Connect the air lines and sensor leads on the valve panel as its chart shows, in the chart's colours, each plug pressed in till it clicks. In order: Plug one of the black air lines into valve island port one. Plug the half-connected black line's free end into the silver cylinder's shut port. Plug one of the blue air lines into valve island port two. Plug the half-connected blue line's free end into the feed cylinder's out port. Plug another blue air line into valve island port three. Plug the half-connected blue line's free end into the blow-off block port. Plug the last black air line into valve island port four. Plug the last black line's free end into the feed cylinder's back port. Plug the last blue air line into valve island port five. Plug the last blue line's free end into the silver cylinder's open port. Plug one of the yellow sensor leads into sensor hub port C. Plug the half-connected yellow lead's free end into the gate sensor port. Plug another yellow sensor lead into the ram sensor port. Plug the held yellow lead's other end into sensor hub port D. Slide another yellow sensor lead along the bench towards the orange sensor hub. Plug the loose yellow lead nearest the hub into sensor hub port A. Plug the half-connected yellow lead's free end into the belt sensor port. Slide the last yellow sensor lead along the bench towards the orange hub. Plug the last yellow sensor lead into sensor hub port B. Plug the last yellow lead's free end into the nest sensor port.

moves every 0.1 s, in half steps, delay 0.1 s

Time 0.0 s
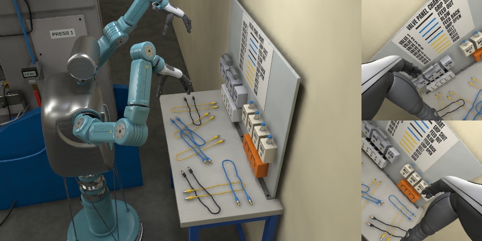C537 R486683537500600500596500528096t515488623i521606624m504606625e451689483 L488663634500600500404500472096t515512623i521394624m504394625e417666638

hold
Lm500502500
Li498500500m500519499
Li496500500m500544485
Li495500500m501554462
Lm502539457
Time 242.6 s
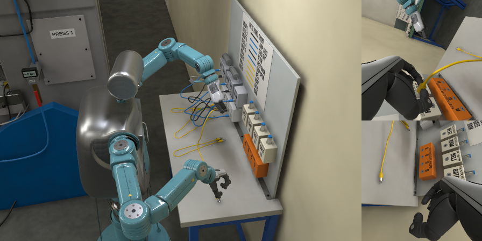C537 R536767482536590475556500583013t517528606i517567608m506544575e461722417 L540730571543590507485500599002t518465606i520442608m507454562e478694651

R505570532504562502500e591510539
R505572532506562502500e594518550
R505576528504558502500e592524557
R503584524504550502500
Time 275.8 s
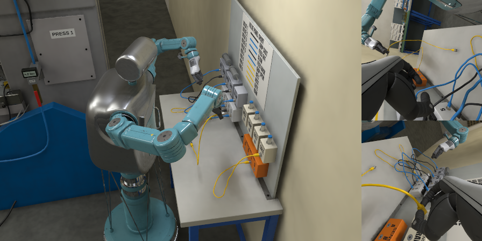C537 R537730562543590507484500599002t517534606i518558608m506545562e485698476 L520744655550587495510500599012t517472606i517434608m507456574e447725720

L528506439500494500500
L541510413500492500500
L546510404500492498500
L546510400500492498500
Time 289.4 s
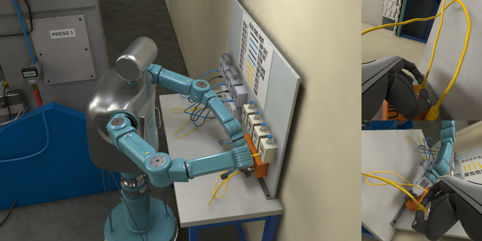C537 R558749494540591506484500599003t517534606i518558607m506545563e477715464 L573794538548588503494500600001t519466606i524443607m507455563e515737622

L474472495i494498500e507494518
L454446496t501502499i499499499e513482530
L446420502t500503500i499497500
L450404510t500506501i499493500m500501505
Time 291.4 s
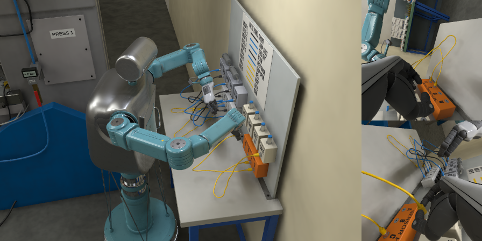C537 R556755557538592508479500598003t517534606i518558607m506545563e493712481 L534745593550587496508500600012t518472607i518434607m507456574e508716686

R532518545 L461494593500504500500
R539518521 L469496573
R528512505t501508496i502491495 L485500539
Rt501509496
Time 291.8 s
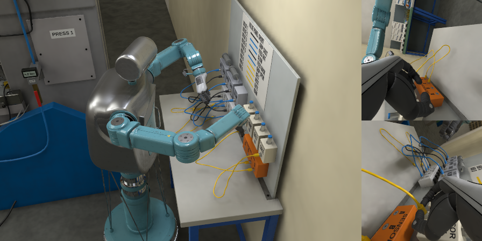C537 R563758565537592508479500598003t517534606i518558607m506545563e499714491 L527744610550586495510501600012t518472607i518434607m507456574e492717703

Rt501507497i502492496 L500502500
hold
hold
hold
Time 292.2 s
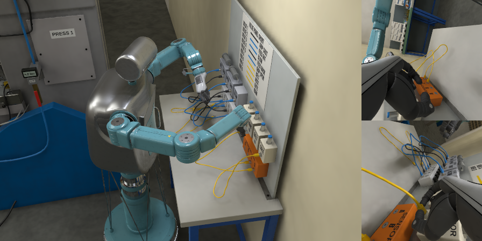C537 R563758565538592509479500598002t518534606i520558607m506545563e500715492 L527744611550586495510500600012t518472607i518434607m507456574e490717704

hold
R506502508498504502500
R511502516498508502500
R513502517498506502500
R512500508
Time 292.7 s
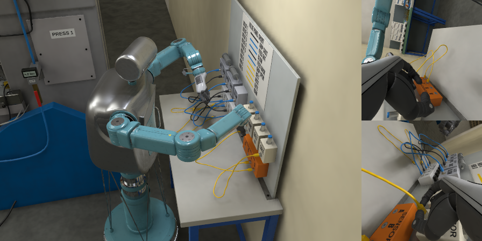C537 R564759567537593507481500598002t518534606i520558607m506545563e501714494 L527744611550587495510500600012t518472607i518434607m507456574e490717704

R512500502
R512500500
R510500502
Rt500508497
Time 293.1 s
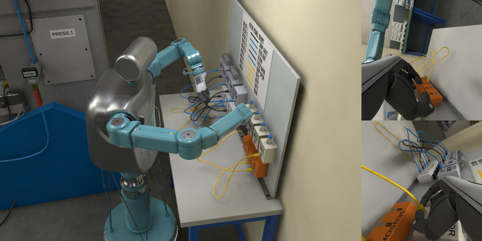C537 R567759568536593506482501598003t518534606i520558607m506545563e502714497 L527744611550587495510500600012t518472607i518434607m507456574e490717704

R504500500t500510496i501490494
Rt500511495i501489493
Rt501513494i502487492
Rt501515493i503486491
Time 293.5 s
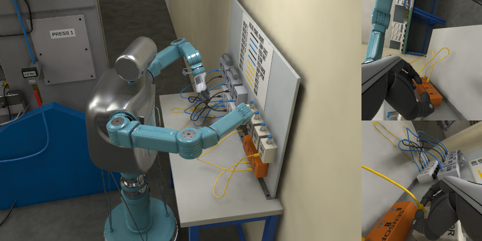C537 R567759568536593506482501598002t518534606i519558607m506545563e502715497 L527744611550587495510500600012t518472607i518434607m507456574e490717704

R506500498502498500500t501516491i503484489
R506500498502494500500i504484489
R512498498500494500500t501516491
R518498499
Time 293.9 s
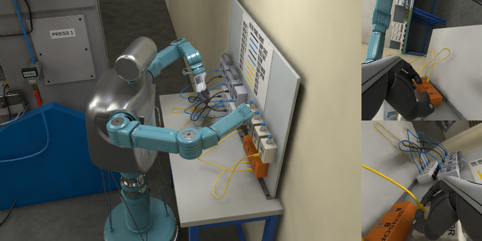C537 R567759568536593508480500598002t519535606i519558607m506545563e502715497 L527744611550587495510500600012t518472607i518434607m507456574e490717704

R524498497
R528500495
R524500493
R520498491t500516491i504484490
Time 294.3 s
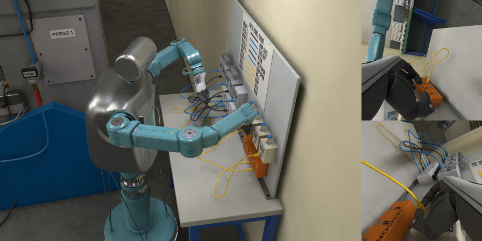C537 R569759568535593508478500598002t520535605i518558607m506545563e504716501 L526744611550586495510500600012t518472607i518434607m507456574e490717704

R510498494
R496498498e495488486
R492498500
hold
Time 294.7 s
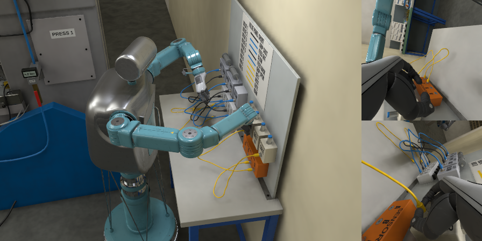C537 R569759568536593508478501598001t520536605i518558608m506545563e503716500 L527744611550587495510500600012t518472607i518434607m507456574e490718704

hold
R500500500t500514492i503485490 L515500519
R498496500t500507496i501493496 L533502535500502502500
R484476497t500499500i500499500 L548504552500502504500
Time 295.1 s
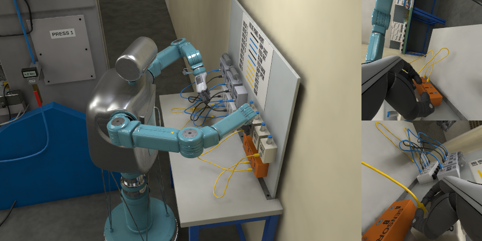C537 R569759568536593508479500598001t520536605i518558608m506545563e503715499 L528744612550587495510500600012t518472607i518434607m507456574e490718705

R464452491t500499500i499501500 L556504558502500504500
R439442474500506496500t501499500i500501499 L550504554
R424454455500514494500t499494500i499507500m500499504e447458410 L540502542500500502500
R418472441500522494500t499494502i499507500m500499506e434462401 L525502523500500502500e494494504
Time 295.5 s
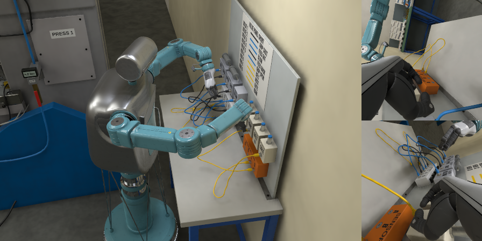C537 R562751566537593507480501598003t520534606i518559608m506545563e499710492 L538745623547588495511500599012t518472607i518434607m507456574e485720708

R416486435502524494500t498495501m500500506e424468403 Le498494502
R416490433502524492500m500500506e415476411
R416492435500524492500m500499505
R426492441500522494500m500499504 L500500500
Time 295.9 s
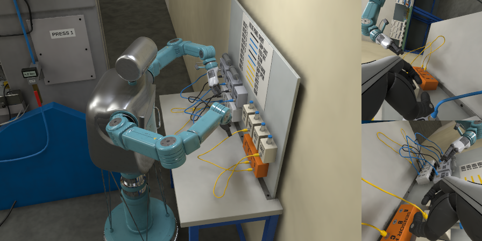C537 R545747552544590501497500600012t518528607i517566608m506545570e484703472 L541745626547588495511500599012t518472607i518434608m507456574e485719708

R438494452500518496500
R463496471500512498500
hold
R500500500
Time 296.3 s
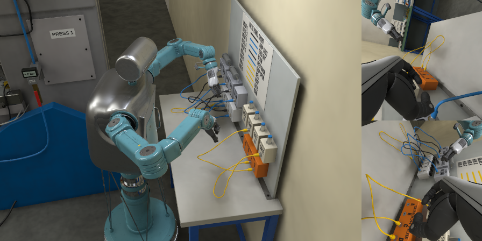C537 R533745542547588495510500599012t518528607i517566608m506543574e470703461 L541745626547588495511500599012t518472607i518434607m507456574e485719708

hold
hold
B497497505
B488491518
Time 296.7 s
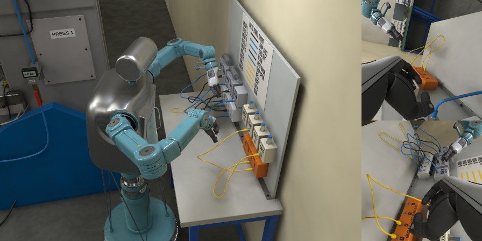C537 R532745542547588495511500599012t518528607i517566608m506543574e470703461 L541745626547588495511500599012t518472607i518434607m507456574e485719708

B477482536
B467474550
B462470558
B462470559
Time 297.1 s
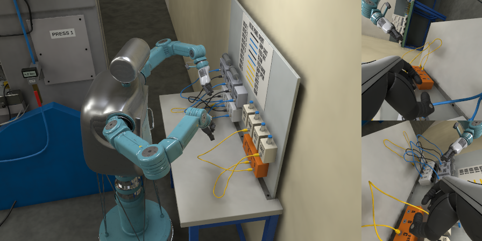C537 R527745547547588499501500600012t518528607i517566608m506543574e472703460 L528746631547588499501500600012t518472607i518434607m507456574e463719708

B467474552
B475481539
B487490521
hold
